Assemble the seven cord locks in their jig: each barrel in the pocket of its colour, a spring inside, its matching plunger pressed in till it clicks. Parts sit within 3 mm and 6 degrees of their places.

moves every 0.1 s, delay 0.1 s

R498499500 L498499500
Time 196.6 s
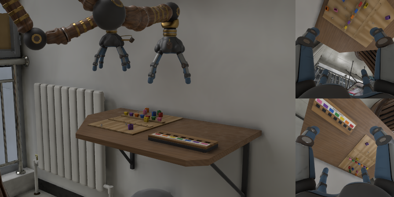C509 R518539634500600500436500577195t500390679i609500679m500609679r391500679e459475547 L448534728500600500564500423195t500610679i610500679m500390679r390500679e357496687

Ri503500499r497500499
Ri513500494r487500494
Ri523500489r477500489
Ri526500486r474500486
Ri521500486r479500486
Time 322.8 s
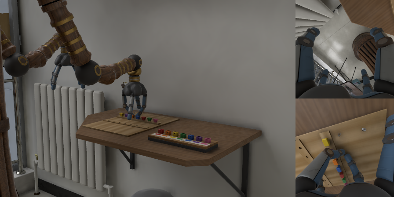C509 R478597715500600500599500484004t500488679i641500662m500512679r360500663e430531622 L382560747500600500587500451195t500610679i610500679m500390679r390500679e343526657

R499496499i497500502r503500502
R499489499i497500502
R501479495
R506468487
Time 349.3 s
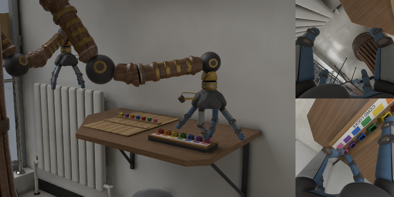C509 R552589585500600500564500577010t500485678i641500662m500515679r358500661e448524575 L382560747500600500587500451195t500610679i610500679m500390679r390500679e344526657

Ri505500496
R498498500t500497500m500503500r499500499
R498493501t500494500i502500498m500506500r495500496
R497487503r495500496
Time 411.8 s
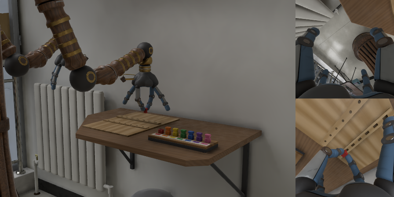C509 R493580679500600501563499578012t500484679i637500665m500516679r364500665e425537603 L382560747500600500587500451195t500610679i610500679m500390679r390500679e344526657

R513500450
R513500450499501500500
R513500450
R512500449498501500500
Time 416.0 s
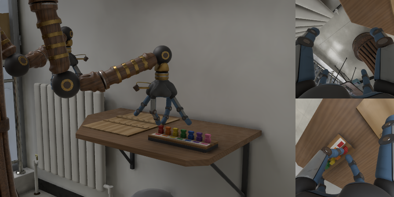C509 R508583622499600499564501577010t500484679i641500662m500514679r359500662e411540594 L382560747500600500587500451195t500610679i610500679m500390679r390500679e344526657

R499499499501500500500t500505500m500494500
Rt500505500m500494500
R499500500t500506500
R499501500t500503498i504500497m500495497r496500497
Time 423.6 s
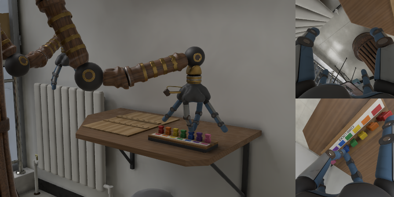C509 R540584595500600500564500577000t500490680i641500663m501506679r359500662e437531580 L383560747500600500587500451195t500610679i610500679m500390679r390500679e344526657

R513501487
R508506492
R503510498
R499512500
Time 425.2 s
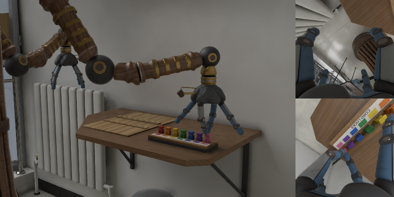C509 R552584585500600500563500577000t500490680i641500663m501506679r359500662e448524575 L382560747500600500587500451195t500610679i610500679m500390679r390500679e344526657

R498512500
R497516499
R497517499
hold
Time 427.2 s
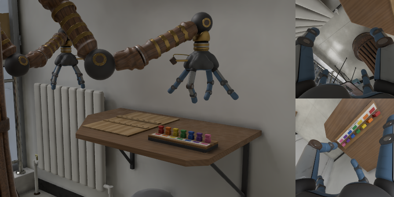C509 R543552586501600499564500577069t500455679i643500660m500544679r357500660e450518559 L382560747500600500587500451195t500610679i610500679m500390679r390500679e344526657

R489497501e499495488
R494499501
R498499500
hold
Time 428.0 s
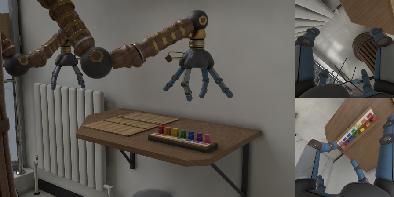C509 R540550587500600500564500577069t500455679i643500660m500544679r357500660e448516552 L382560747500600500587500451195t500610679i610500679m500390679r390500679e344526657

hold
hold
hold
hold
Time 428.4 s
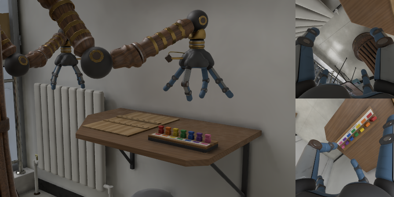C509 R540550587500600500563500577069t500455679i643500660m500544679r357500660e448516552 L382560747500600500587500451195t500610679i610500679m500390679r390500679e344526657

done
